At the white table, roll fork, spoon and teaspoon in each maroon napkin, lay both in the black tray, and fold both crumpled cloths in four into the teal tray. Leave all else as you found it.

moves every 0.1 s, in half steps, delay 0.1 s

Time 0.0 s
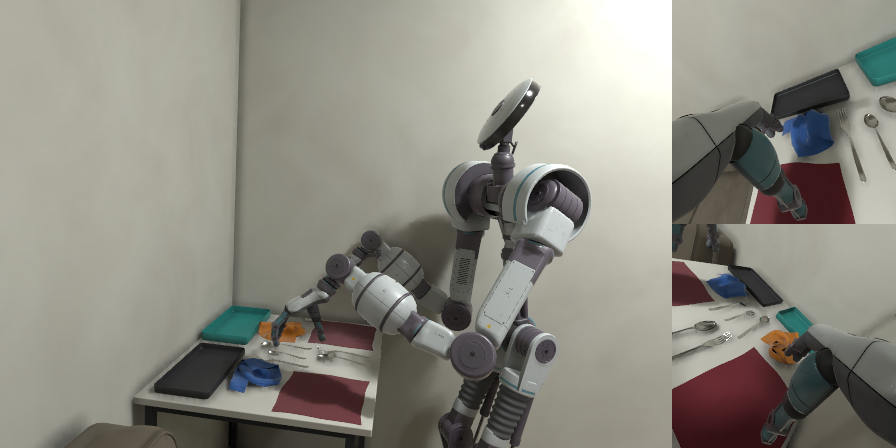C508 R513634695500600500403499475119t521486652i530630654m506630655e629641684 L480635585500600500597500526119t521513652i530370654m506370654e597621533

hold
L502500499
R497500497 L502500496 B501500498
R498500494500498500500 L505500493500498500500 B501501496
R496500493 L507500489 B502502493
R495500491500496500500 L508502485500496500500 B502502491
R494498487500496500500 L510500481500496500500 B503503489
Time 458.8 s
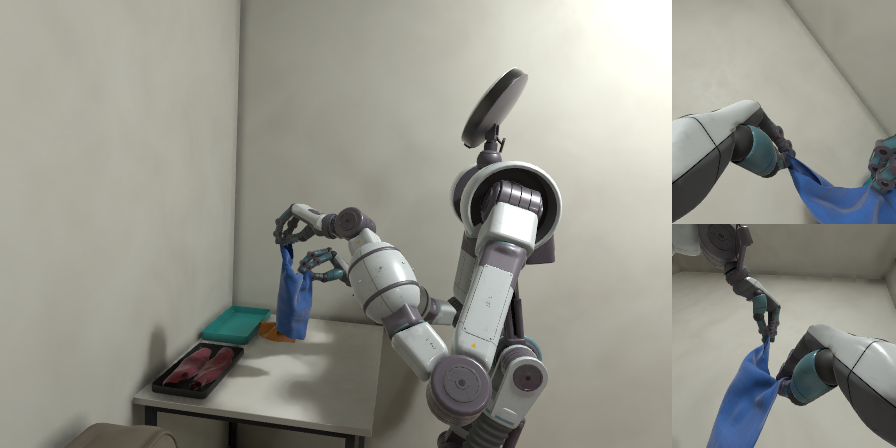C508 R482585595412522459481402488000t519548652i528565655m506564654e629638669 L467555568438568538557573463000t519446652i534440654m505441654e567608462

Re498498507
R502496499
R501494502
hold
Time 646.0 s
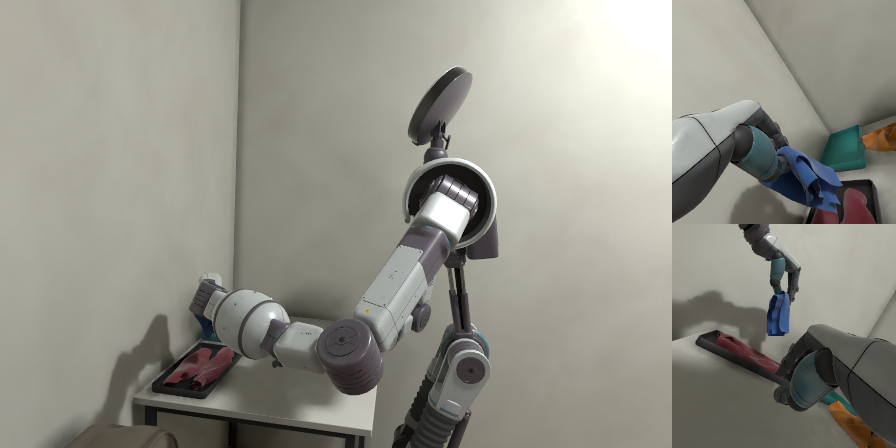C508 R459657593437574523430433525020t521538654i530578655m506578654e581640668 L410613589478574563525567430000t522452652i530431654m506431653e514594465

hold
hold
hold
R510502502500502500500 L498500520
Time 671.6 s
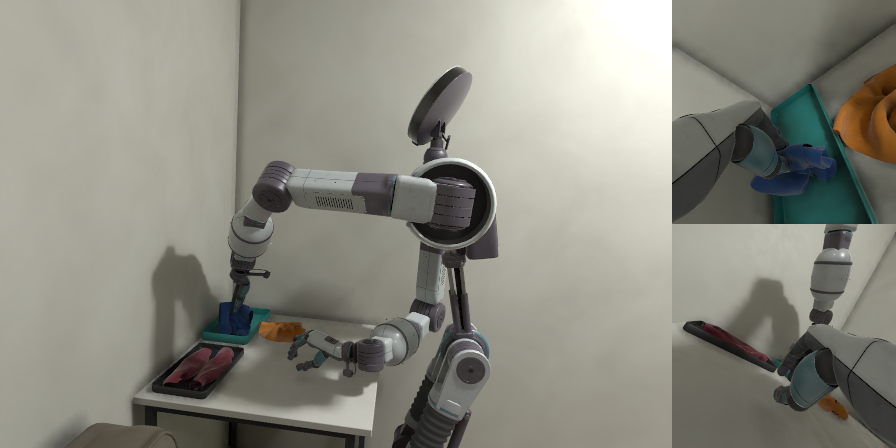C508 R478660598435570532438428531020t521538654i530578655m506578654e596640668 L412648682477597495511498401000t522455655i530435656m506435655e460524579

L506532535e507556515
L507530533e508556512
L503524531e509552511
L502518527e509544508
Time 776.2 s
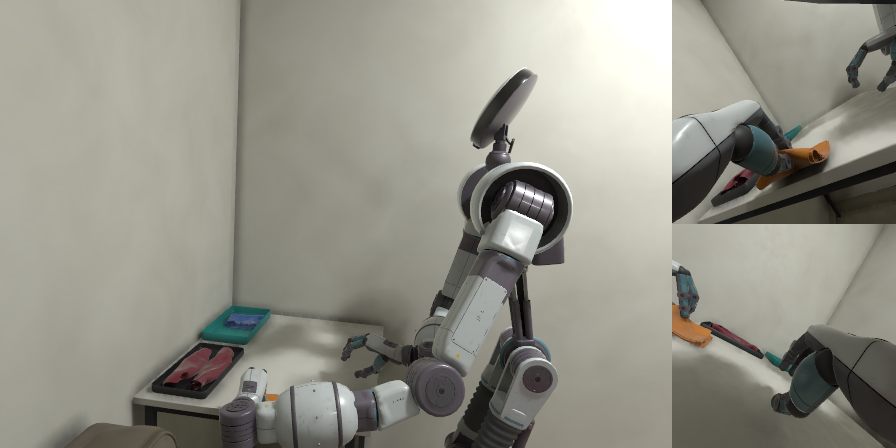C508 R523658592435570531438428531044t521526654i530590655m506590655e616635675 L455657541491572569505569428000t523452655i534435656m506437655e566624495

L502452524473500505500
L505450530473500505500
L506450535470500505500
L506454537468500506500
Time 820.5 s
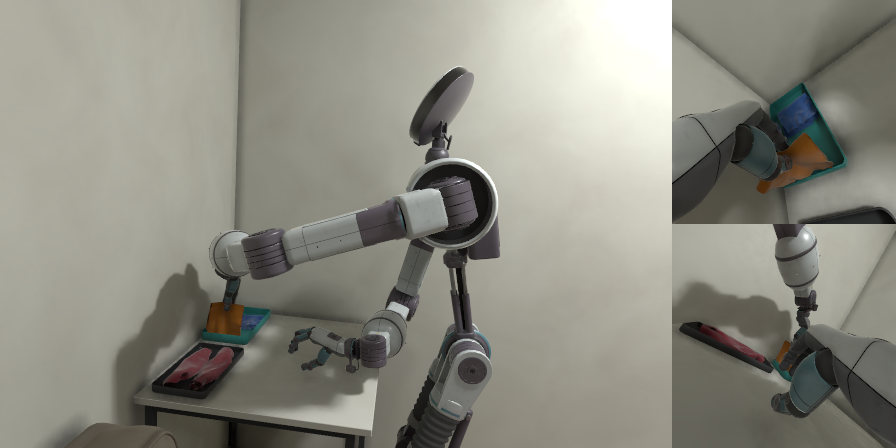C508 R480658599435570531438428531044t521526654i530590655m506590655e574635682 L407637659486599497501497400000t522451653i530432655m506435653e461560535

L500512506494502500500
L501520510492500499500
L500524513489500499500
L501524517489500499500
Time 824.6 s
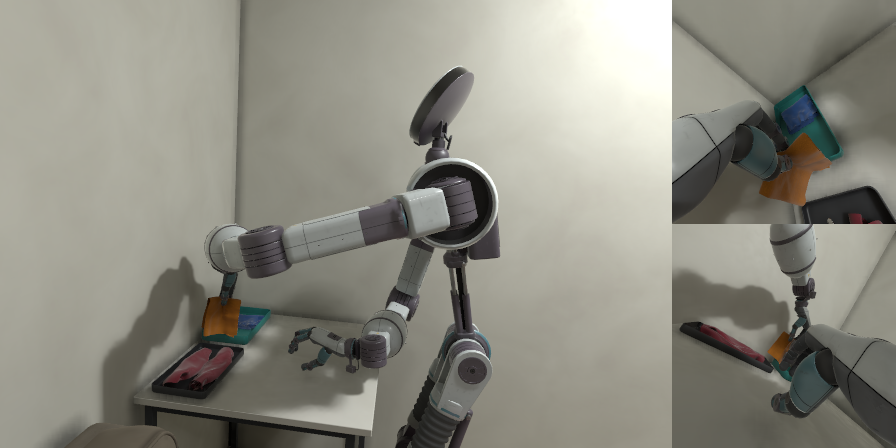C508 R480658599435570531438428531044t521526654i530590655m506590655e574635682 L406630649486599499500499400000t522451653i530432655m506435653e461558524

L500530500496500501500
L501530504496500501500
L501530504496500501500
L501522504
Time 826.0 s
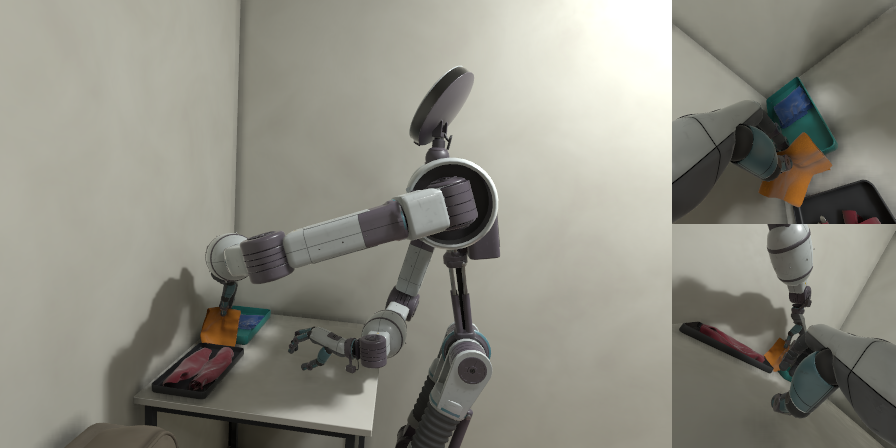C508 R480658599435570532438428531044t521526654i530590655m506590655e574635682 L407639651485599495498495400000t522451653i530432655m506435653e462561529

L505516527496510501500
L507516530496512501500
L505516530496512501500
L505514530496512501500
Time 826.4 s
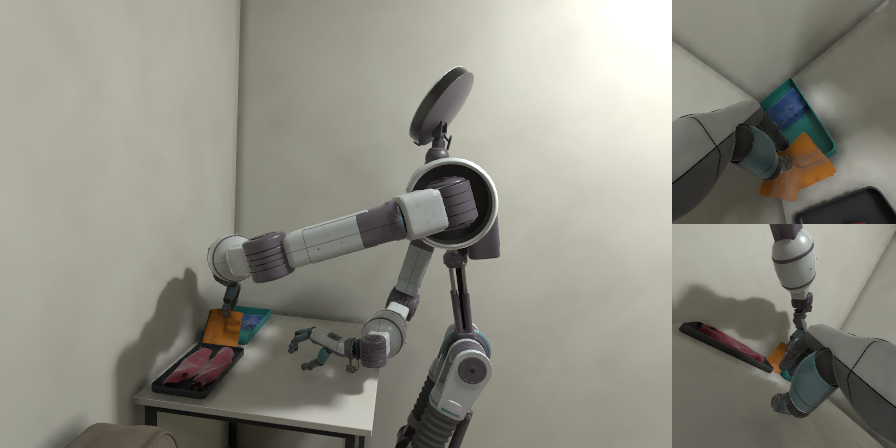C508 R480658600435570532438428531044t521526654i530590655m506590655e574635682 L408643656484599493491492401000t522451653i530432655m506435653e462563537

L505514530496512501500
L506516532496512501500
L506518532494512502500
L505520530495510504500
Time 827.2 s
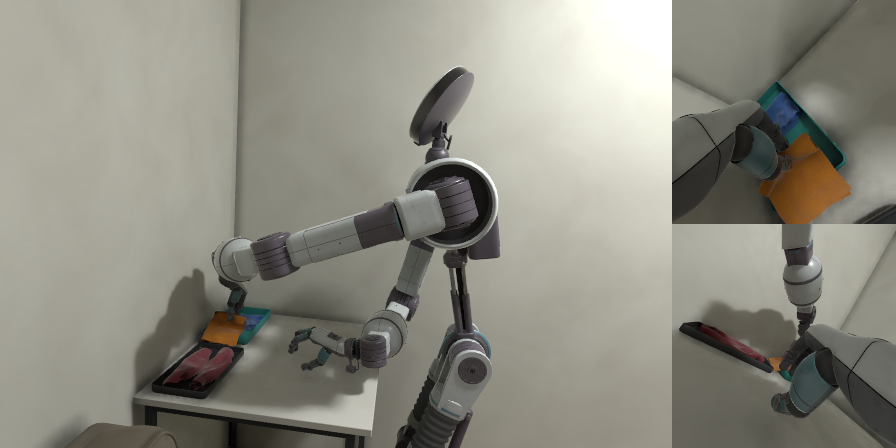C508 R480658600435570532438428531044t521526654i530590655m506590655e574635682 L409652669481598489476485404000t522451653i530432655m506435653e464566556

L504524520498506501500
L503524519498504501500
L503522519498504501500
L504520520
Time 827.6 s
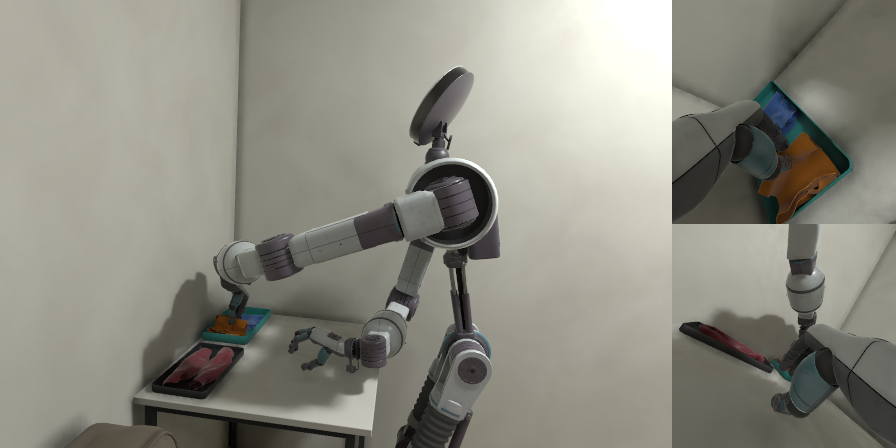C508 R480658599436570532438428531044t521526654i530590655m506590655e574635682 L410656672480597489473484405000t522451653i530432655m506435653e466568563

L504518517
L503516513
L501512510
hold
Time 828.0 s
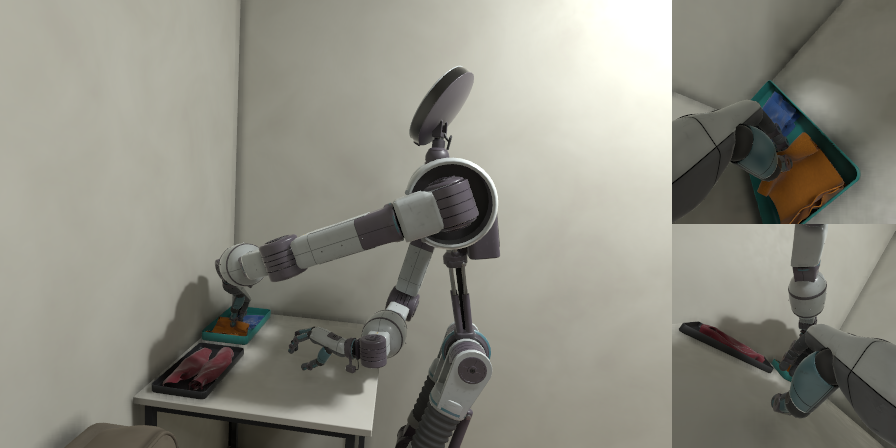C508 R480658600436570532438428531044t521526654i530590655m506590655e574635682 L410659675480597489473483405000t522451653i530432655m506435653e468570567

L501500504
hold
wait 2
L500502503
L501502507
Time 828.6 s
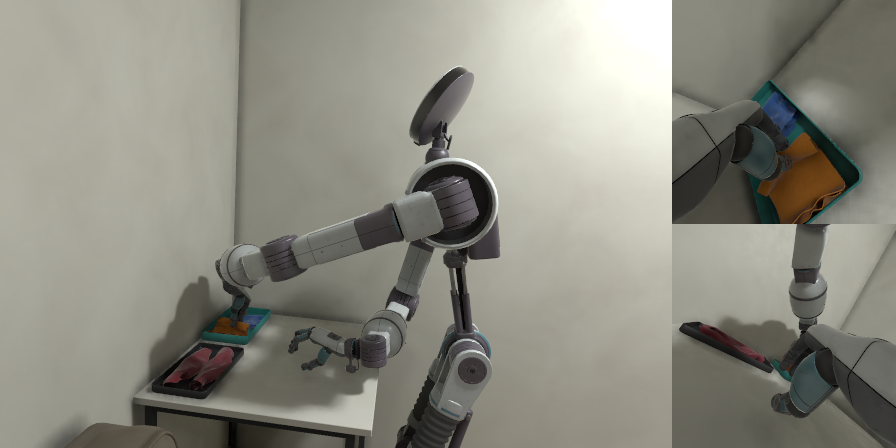C508 R480658599435570531438428531044t521526654i530590655m506590655e574635682 L410660676480597489473483405000t522451653i530432655m506435653e468570568

L503502513
L502502514
L500504516
L503506516
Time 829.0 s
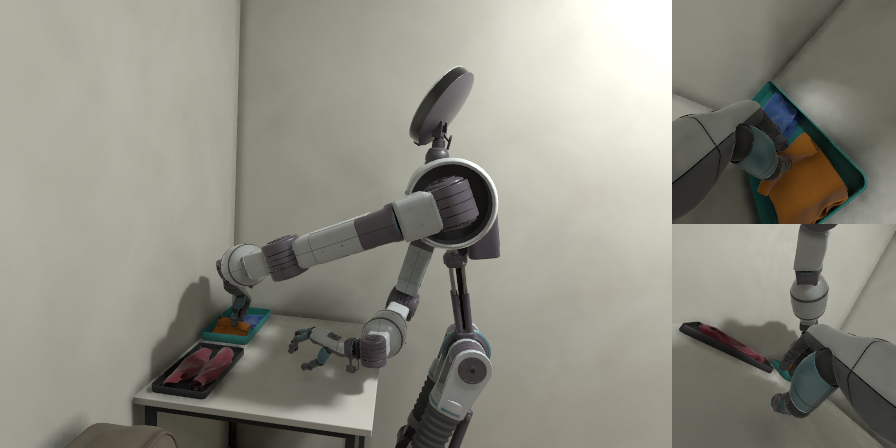C508 R480658600435570532438428531044t521526654i530590655m506590655e574635682 L411660678480597489473483405000t522451653i530432655m506435653e469570571

L503504516
L502504514
L502502512
L502502509
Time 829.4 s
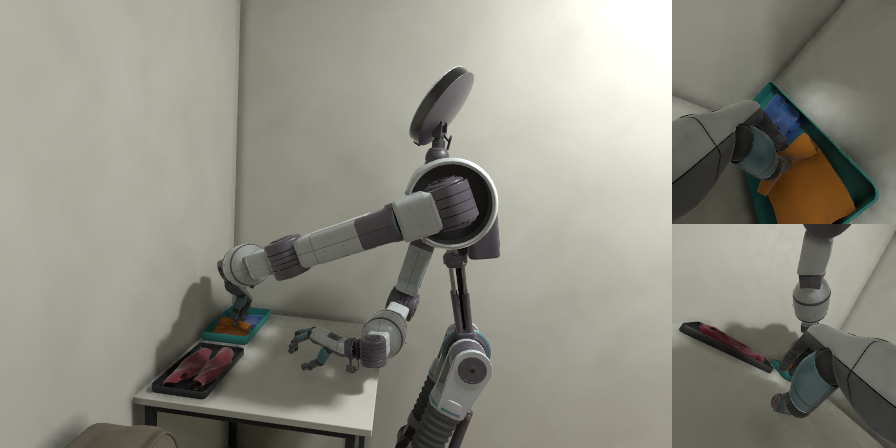C508 R480658599435570532438428531044t521526654i530590655m506590655e574635682 L411661681480597489473483405000t522451653i530432655m506435653e471571575

hold
hold
hold
L500502503504498499500
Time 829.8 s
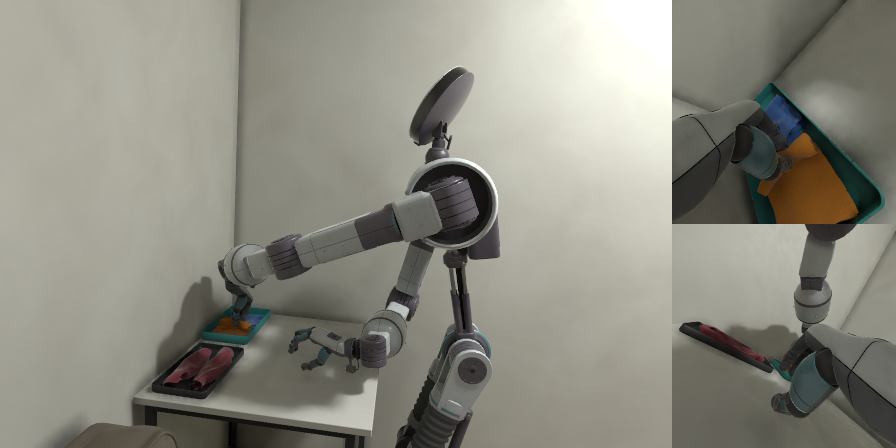C508 R480658599435570531438428531044t521526654i530590655m506590655e574635682 L411661682480597489473483405000t522451653i530432655m506435653e471571575

L500502506507496496500t501484494i499512495m500502499
L500500506512492495500t500497499i499502498m500495501
L500498506513490494500t499502501i499499500m500495502
L501498504516490494500t499507501i500495500m500492502
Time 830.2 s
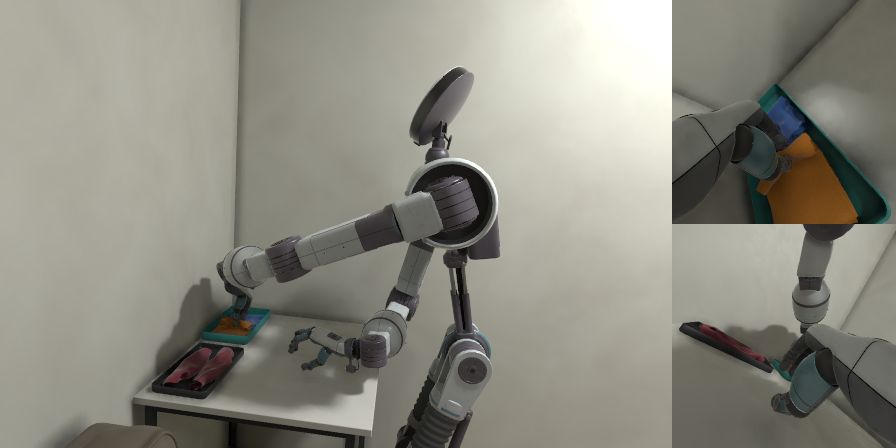C508 R480658600435570531438428531044t521526654i530590655m506590655e574635682 L412661684484599496478493403001t521452653i530430655m506431654e471573573

L500498506518490493500i500497500m500496501
L498496504520488493500t500508500i500495499m500495500
L500498506520490493500t500501500i500499500m500499500
L498498504519490494500t500503500i500497500m500497500
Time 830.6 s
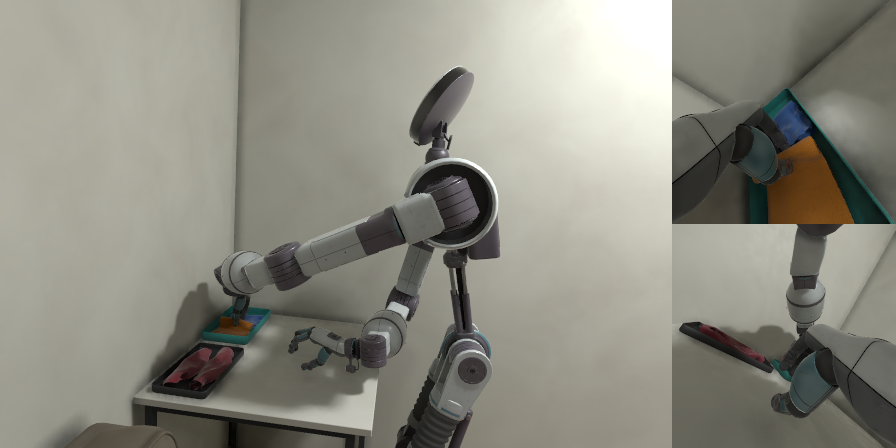C508 R480658600436570531438428531044t521526654i530590655m506590655e574635682 L412661685488599507484505401013t521459653i530426654m506426654e472577567

L497496505519490494500t500501500
L500496506517488496500t500505500i500495500m500495500
L498496504517488496500t500501500i500499500m500499500
L497496503516492497500t500504500i500496500m500497500
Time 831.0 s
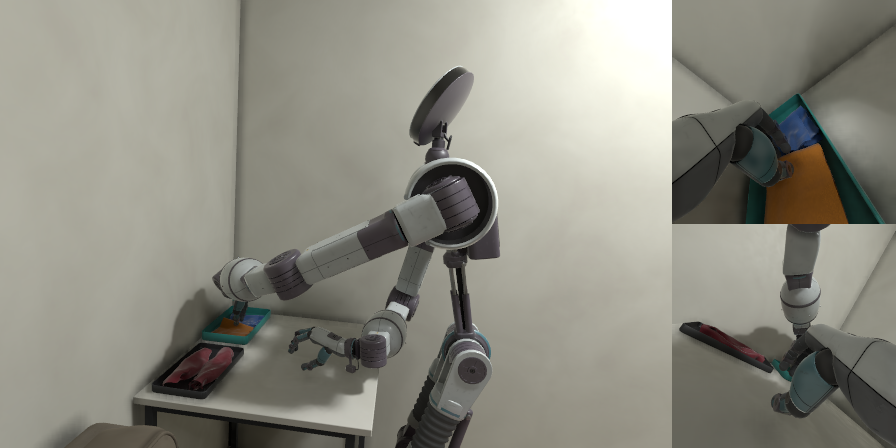C508 R480658600435570531438428531044t521526654i530590655m506590655e574635682 L411659687490598519493518402019t521462653i530423654m506422654e473582562

L498496504516494497500t500501500i500499500m500499500
L498496504513494497500t500505500i500495500m500495500
L498498501509494498500t500507500i500493500m500493500
L500498500507498499500t500510500i500490500m500490500
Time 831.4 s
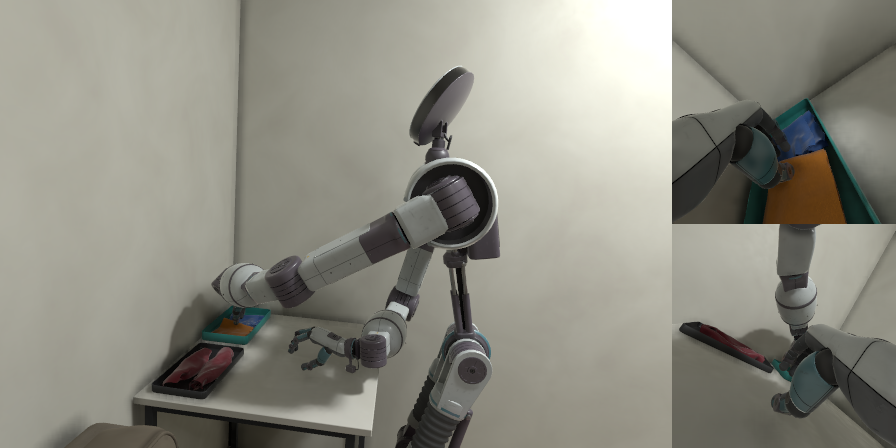C508 R480658600436570531438428531044t521526654i530590655m506590655e574635682 L411659688491596527498527404027t521466653i530418654m506418654e474585559

L499498498507500499500t501511500i500489500m500489500
Lt501510500i500490500m500490500
hold
Lt500504500
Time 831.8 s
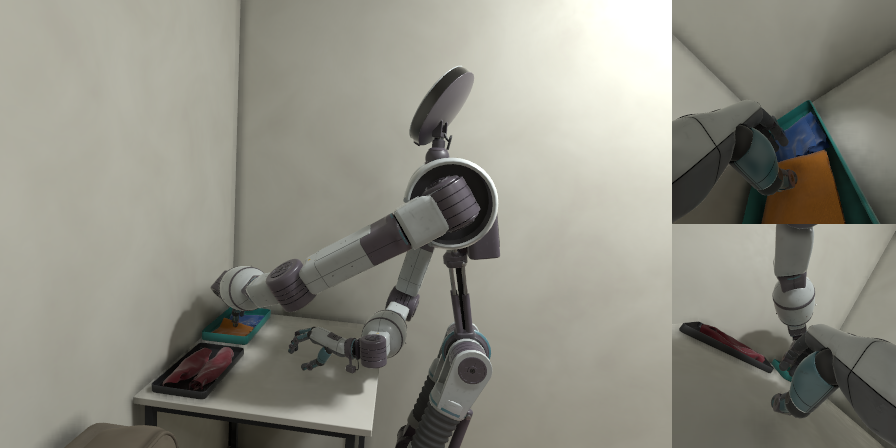C508 R480658599435570531438428531044t521526654i530590655m506590655e574635682 L410658687492595530498530405052t522478653i530406654m506406654e475587558

hold
L500498500
L500492500
L502484499
L503474495
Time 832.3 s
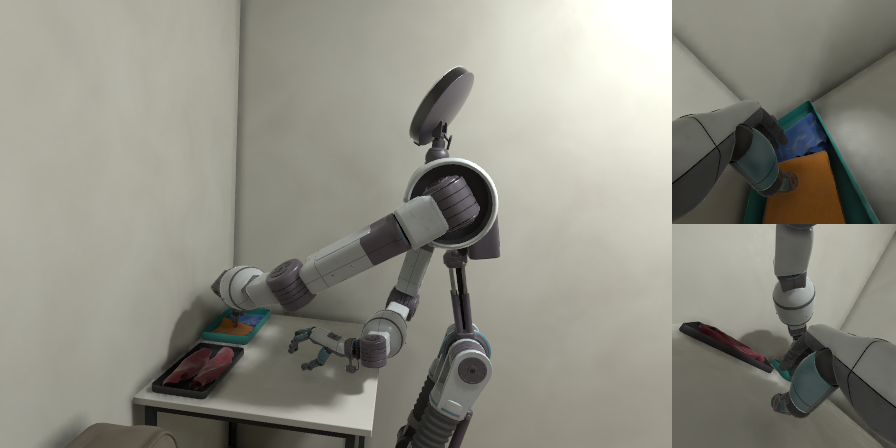C508 R480658600435570531438428531044t521526654i530590655m506590655e574635682 L411657688492595530498530405053t521479653i530405654m506405654e475586557

L503464492t500501500i500499500m500499500
L505452488497498500500
L507444484495498497500
L514436473492498497500t500502500i500498500m500498500
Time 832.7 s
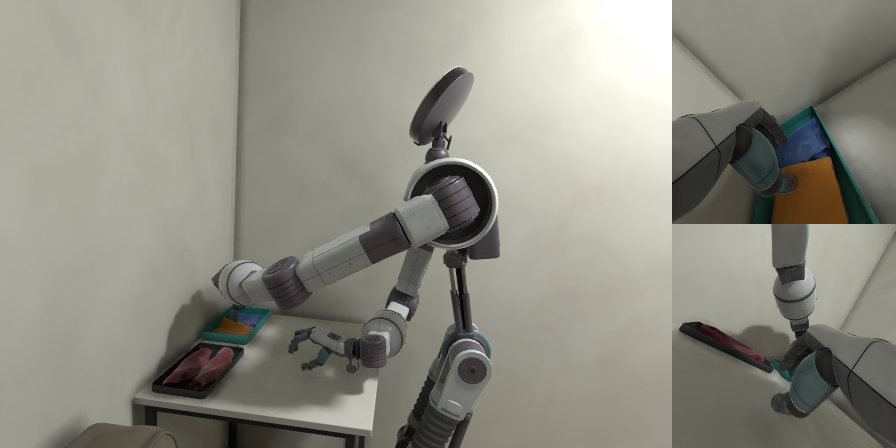C508 R480658600435570531438428531044t521526654i530590655m506590655e574635682 L412649686491595528498528404055t521479653i530405654m506405655e471581551

L517430464490496495500i500499500
L522430458490496495500t500503500i500498500m500498500
L523434456490498495500t500502500
L525444455492498497500m500499500
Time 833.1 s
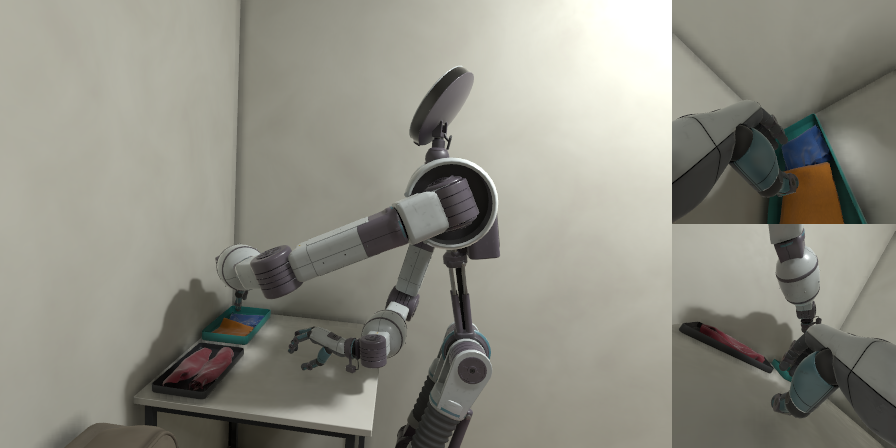C508 R480658600435570531438428531044t521526654i530590655m506590655e574635682 L416635678493597522502522403059t521481653i530403654m506403655e465570538

L523450456492500497500
L523460456493500495500
L523468459495500497500e492470457
L518478466496500498500e494476463
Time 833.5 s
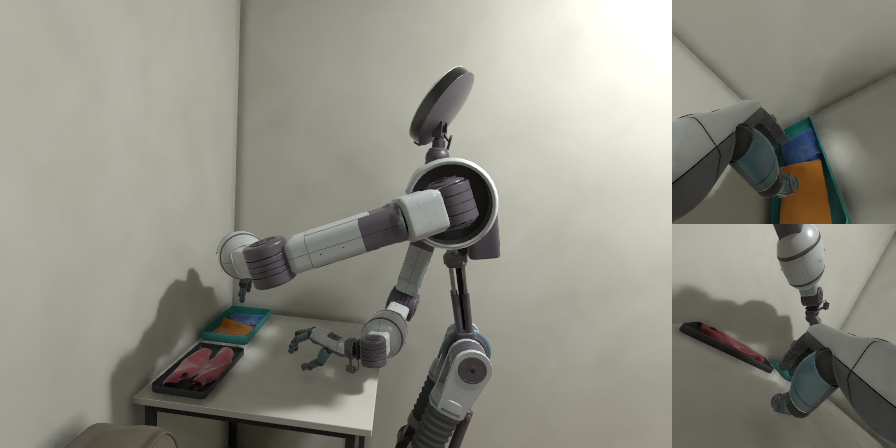C508 R480658600435570531438428531044t521526654i530590655m506590655e574635682 L422625668495598517503517401060t521482653i530402654m506402655e462563528

L513482476
L508492488497500497500
hold
L500500500
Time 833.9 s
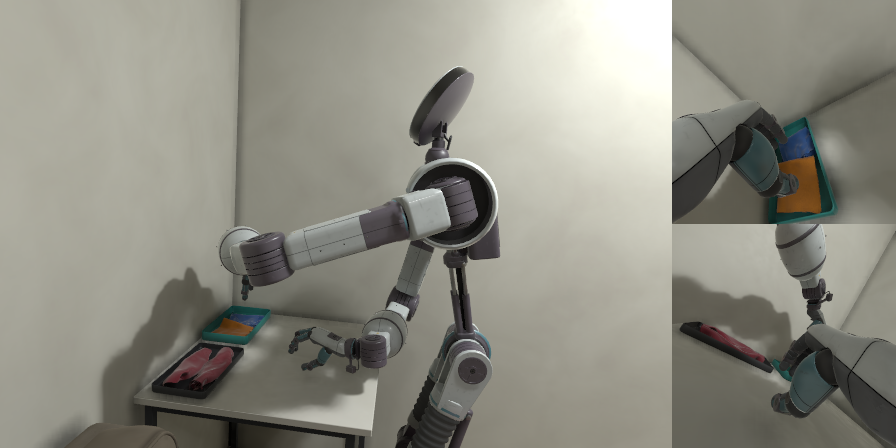C508 R480658599435570531438428531044t521526654i530590655m506590655e574635682 L424622664496599516503516401060t521482653i530402654m506402655e462561524

hold
L498504501t500501500i500499500m500499500
L489514515498500501500
L478528529494500502500i500498500
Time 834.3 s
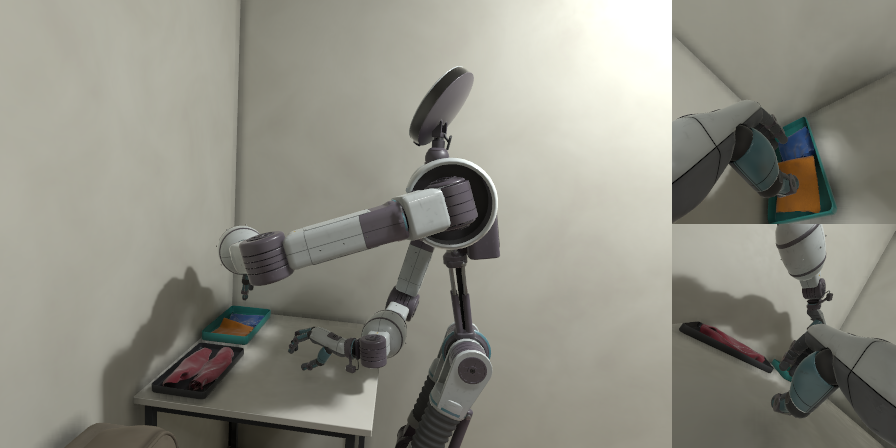C508 R480658599435570532438428531044t521526654i530590655m506590655e574635682 L423624665496599515503515401061t521483653i530402654m506401655e462561526

L468540546491500505500t500501500m500499500
L462548554490500506500t500501500m500499500
L462552551488500508500t500502500i500498500m500498500
L462552545488500508500
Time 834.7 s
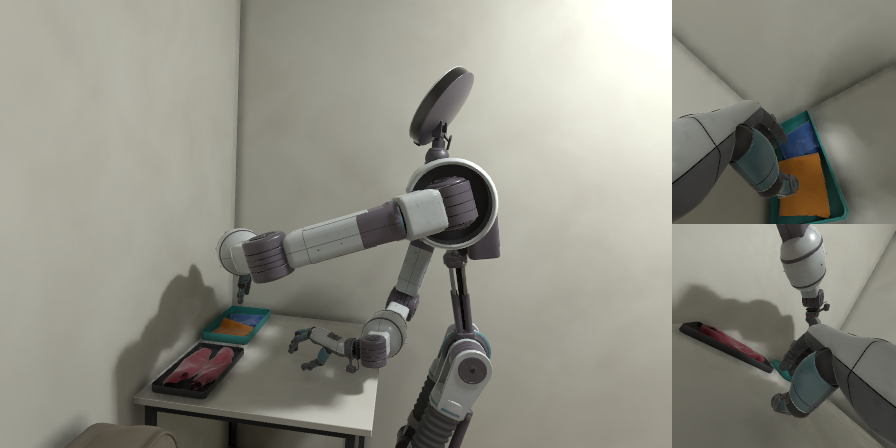C508 R480658600436570532438428531044t521526654i530590655m506590655e574635682 L417632673494599509502509400063t521483653i530401654m506401655e462563542

L464548541490498506500i500499500
L466550540488498505500
L466550537487498506500
L470548533488498508500
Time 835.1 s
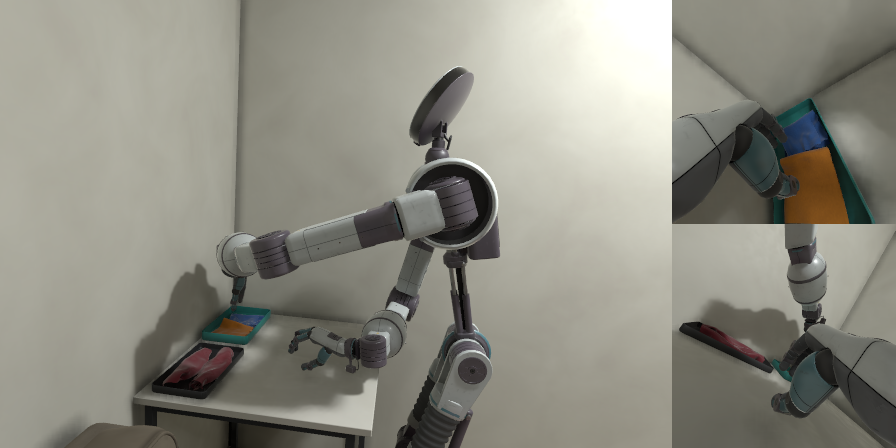C508 R480658599435570532438428531044t521526654i530590655m506590655e574635682 L409642681491600500503501400065t521485653i530399654m506399655e464565560

L478544524490498506500
L486540514491500505500
L491536502494500505500
L496532493
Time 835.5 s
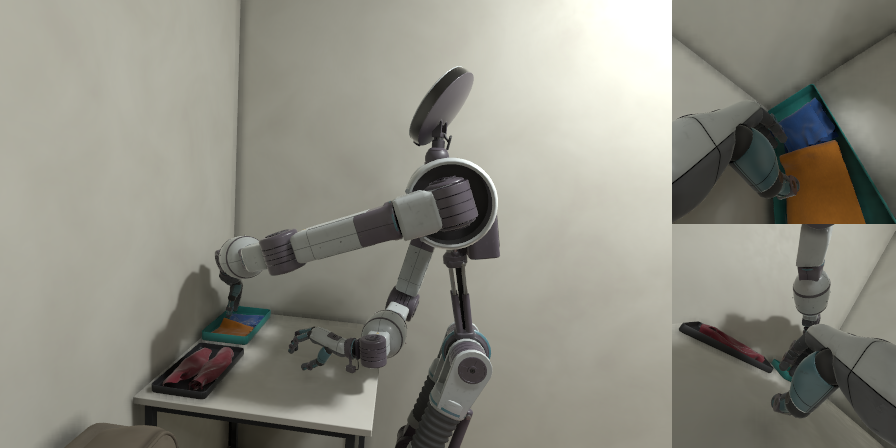C508 R480658600435570532438428531044t521526654i530590655m506590655e574635682 L405651686488599493504493400065t521485653i530399654m506399655e468567572

L498528486
L497524484
L497520484
L497518484
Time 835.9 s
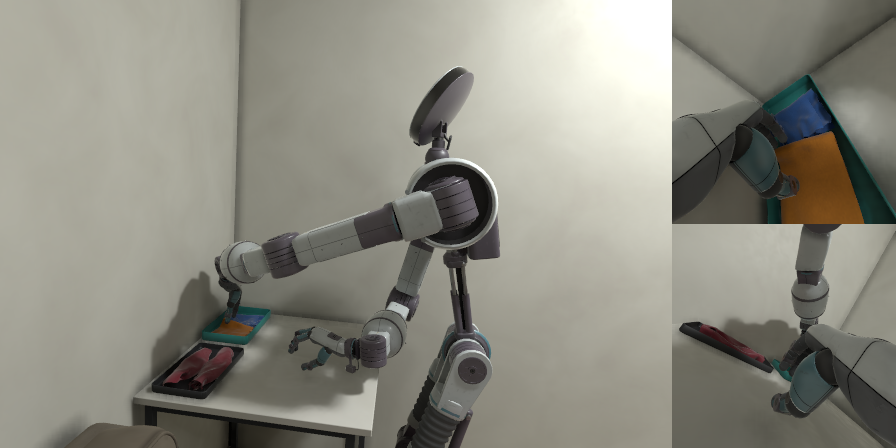C508 R480658599435570531438428531044t521526654i530590655m506590655e574635682 L404657683486599492504493400065t521485653i530399654m506399655e469569570

L497516487
L497514487
L498512488
L497510490
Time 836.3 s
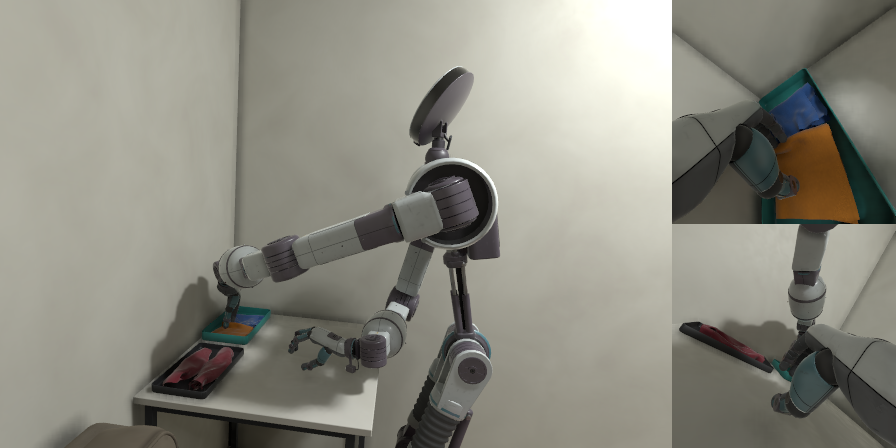C508 R480658600435570531438428531044t521526654i530590655m506590655e574635682 L403660680486599492504493400065t521485653i530399654m506399655e469571569

L499510493
L498506494
hold
hold
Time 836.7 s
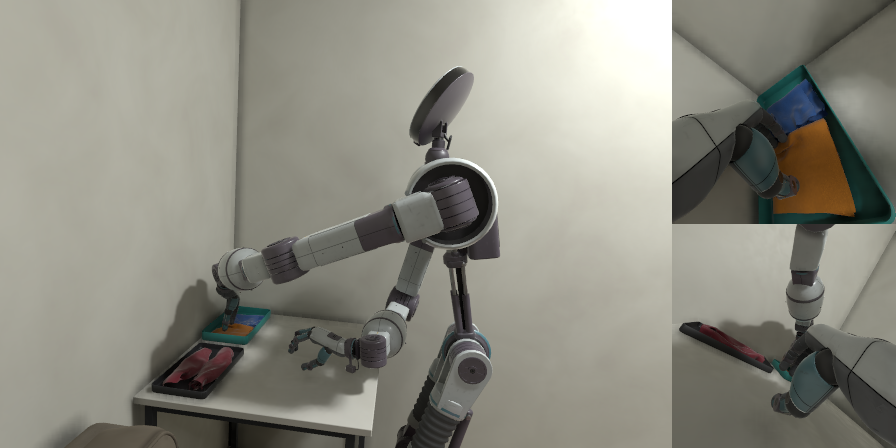C508 R480658600435570531438428531044t521526654i530590655m506590655e574635682 L403662679486599493504493400065t521485653i530399654m506399655e469572568

hold
L501504502
L503506503
L504506505
L504506507
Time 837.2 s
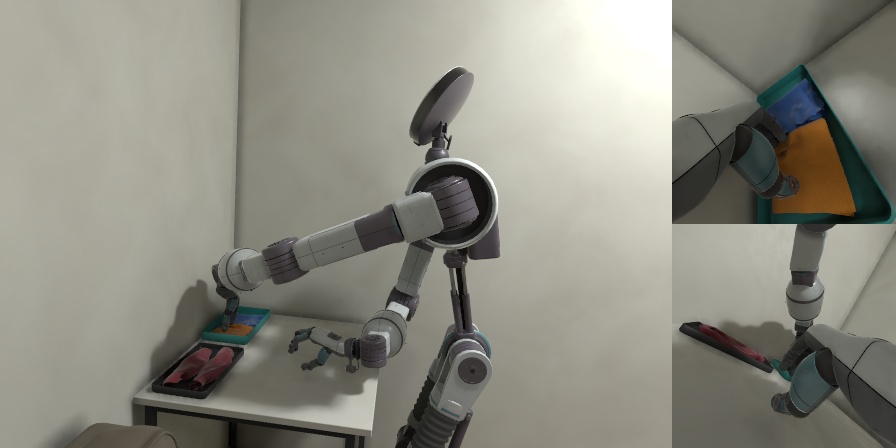C508 R480658599435570531438428531044t521526654i530590655m506590655e574635682 L403662679486599493504493400065t521485653i530400654m506399655e469572569

L502504509
L502502512
L500500513
L502500514i499500501
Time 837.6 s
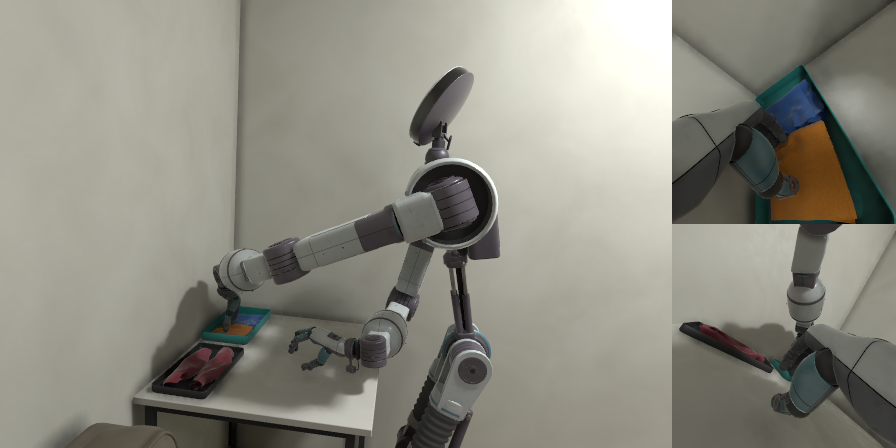C508 R480658599435570532438428531044t521526654i530590655m506590655e574635682 L404663681486599493504493400065t521485653i530399654m506399655e470572571

L503500516
L500500516i499500500
L500500516i500500499
L503498516
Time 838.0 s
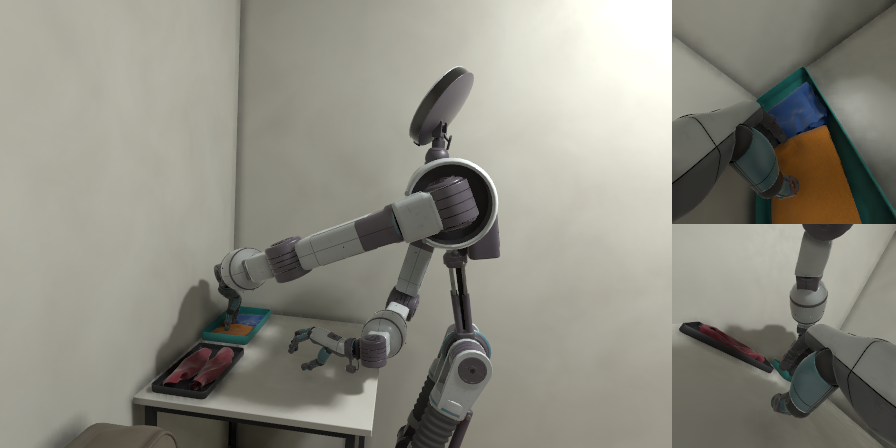C508 R480658599435570532438428531044t521526654i530590655m506590655e574635682 L404663684486599492504493400065t521485653i529400655m506399655e471572575

L502492514
L500484513i501500500
L501476510
L502470506
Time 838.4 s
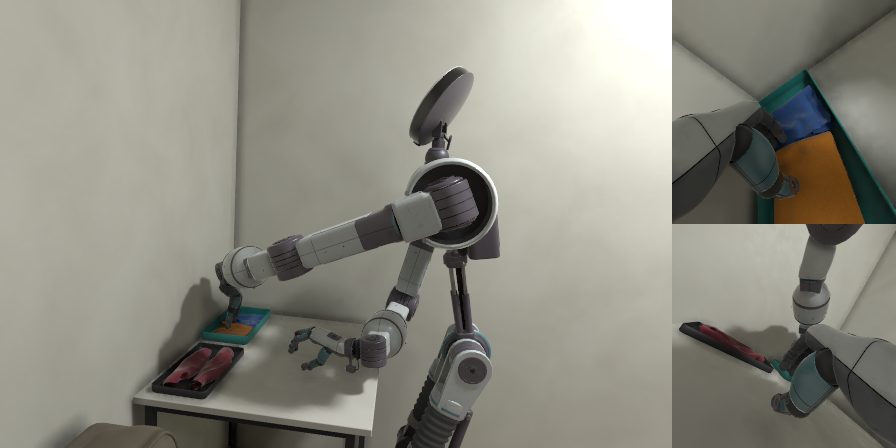C508 R480658600435570531438428531044t521526654i530590655m506590655e574635682 L404661687486599492504493400065t521485653i530399654m506399655e471571577

L503464500
L505458496
L506452492502500499500
L512450490503500497500
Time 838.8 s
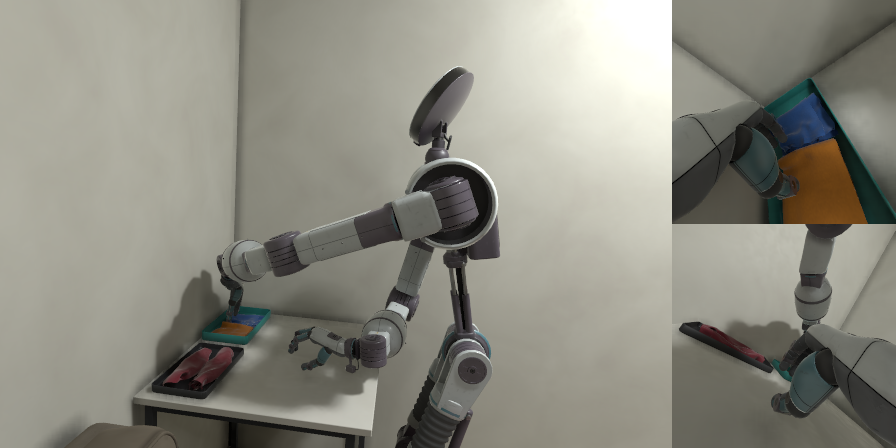C508 R480658600435570531438428531044t521526654i530590655m506590655e574635682 L405653687486599492504493400065t521485653i530399654m506399655e468566572

L519444479509500495500
L531442468515502493500
L539440453518502493500e476488389
L544438447519502492500
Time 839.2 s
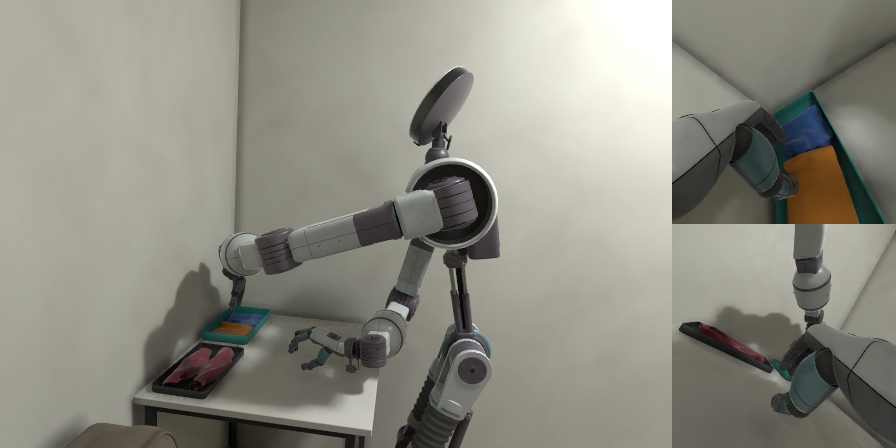C508 R480658600436570531438428531044t521526654i530590655m506590655e574635682 L410641682489599500503500400065t521485653i530399654m506399655e463563554

L543440445516502491500
L540446448513502491500
L535452452512500492500
L528458453509500492500
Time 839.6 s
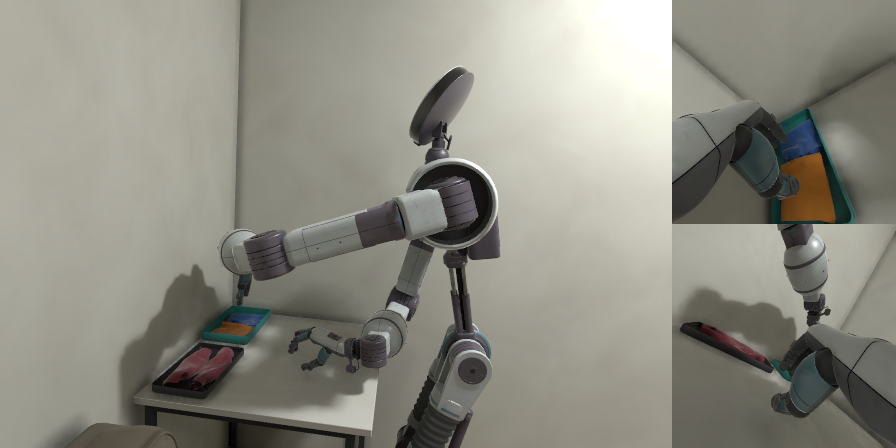C508 R480658600435570531438428531044t521526654i530590655m506590655e574635682 L420628671493599512503512401065t521485653i530400654m506399655e461561534

L523470459506500495500
L515478469505500496500
L507488484
L502496496
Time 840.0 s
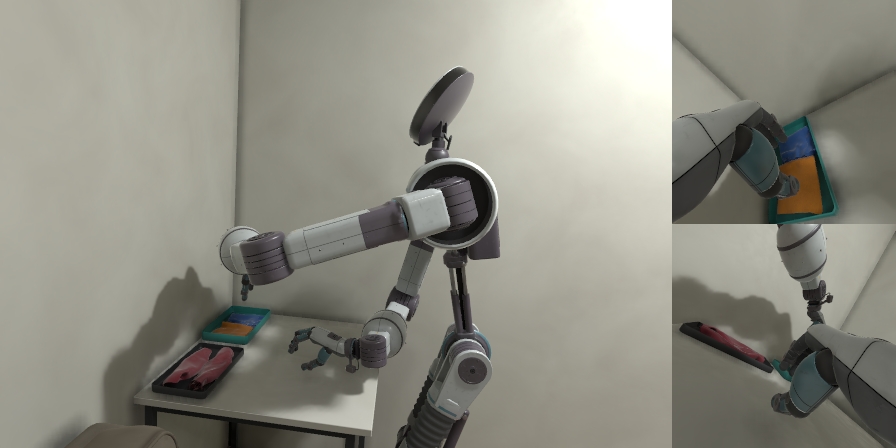C508 R480658599435570531438428531044t521526654i530590655m506590655e574635682 L424623664496599516503516401065t521485653i530400654m506399655e462561524

hold
hold
B499500500
B492500500
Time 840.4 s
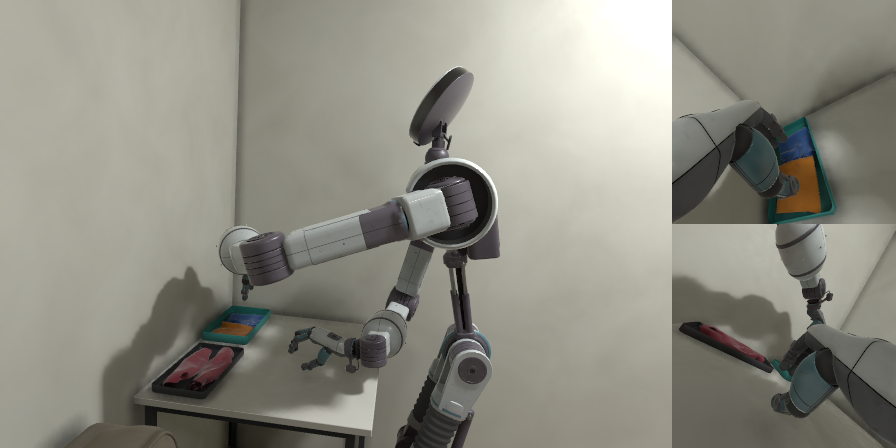C508 R480658600436570531438428531044t521526654i530590655m506590655e574635682 L424623664496599515503516401065t521485653i530400654m506399655e462561524

B478500500
B463500500
B450500500
B442500500
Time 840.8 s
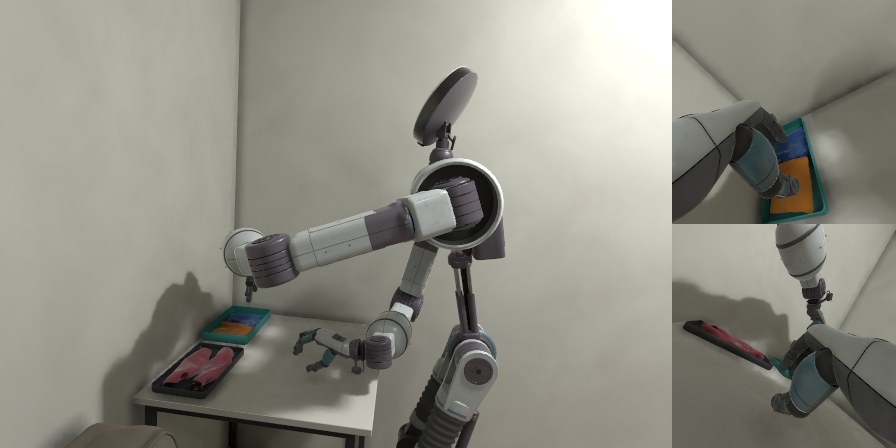C508 R489659598436570531437429531044t521526654i530590655m506590655e587635680 L433624663497599515503515401065t521485653i530400654m506399655e475561522

B439500500
B442500501
B450500501
B463500500
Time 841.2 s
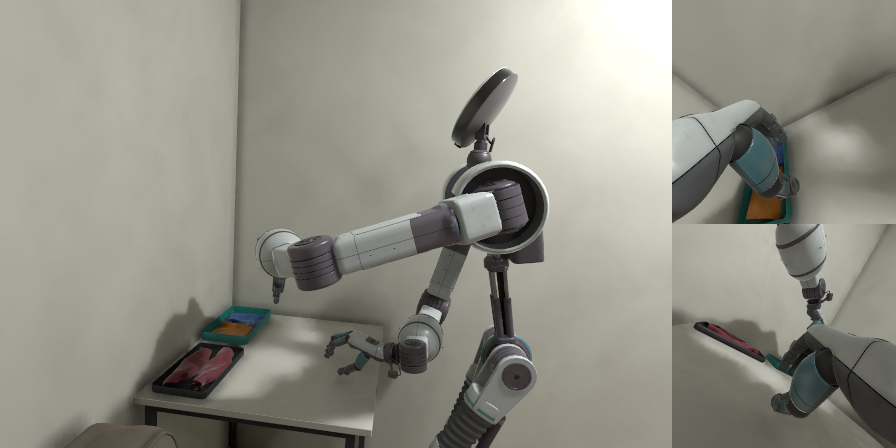C508 R515658593435569531438428531044t521526654i530590655m506590655e610635676 L459622658496599515503516401065t521485653i530400654m506399655e499561518

B478500500
hold
hold
hold
